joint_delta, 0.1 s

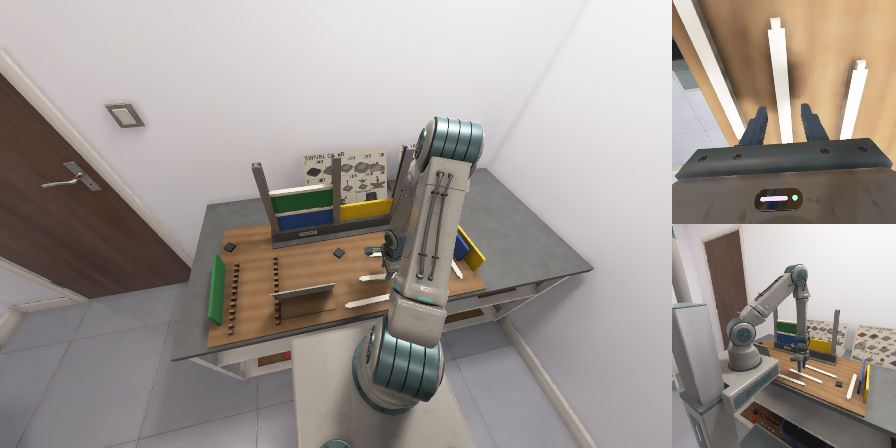R joints 28 46 4 130 -40 5 -71, 388 -146 65, 0 0 -100, 100 -8 0, 44. Torso joints 607. Base. Head -11 49. Camera 0 135 855, 64 -13 -76, -20 -98 0

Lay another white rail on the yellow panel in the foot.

R471540468486498465510500 B500500500 E501500
